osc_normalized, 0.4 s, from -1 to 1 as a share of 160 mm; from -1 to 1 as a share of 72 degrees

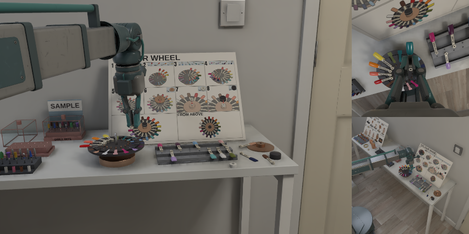R 697 -284 95, 12 -5 -99, -30 -95 1, 6. Base. Camera -156 -327 323, 96 -9 -25, -9 -100 -1

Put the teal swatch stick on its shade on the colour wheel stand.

[0.004, 0.069, -0.090, 0.002, 0.000, -0.007, 0.92, 0.000, 0.000, 0.000]
